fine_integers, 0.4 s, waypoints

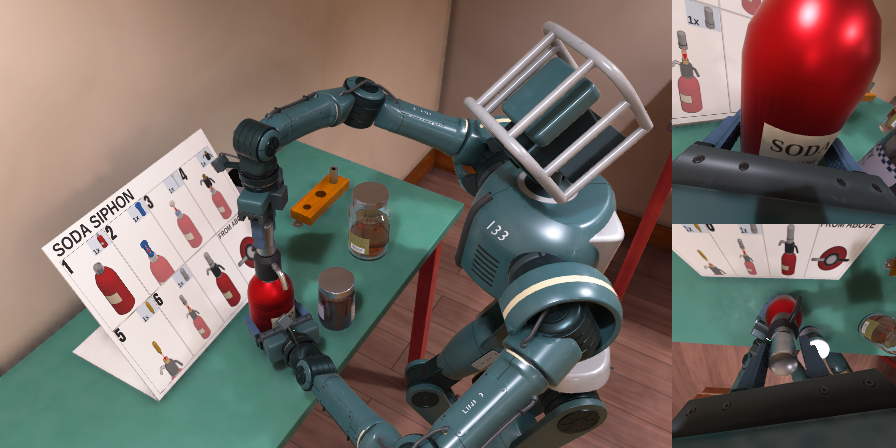R 526 -33 1114, 0 0 -100, -30 -95 0, 42. L 531 -41 880, 45 -88 -17, -89 -46 0, 93. Base. Camera 425 846 1914, -3 -75 -66, -100 4 0
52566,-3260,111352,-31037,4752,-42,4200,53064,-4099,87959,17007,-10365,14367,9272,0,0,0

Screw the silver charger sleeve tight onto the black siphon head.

52553,-3251,111369,-31218,-3270,-6,1999,53058,-4117,87934,17056,-10389,14319,7600,-11,-5,-1
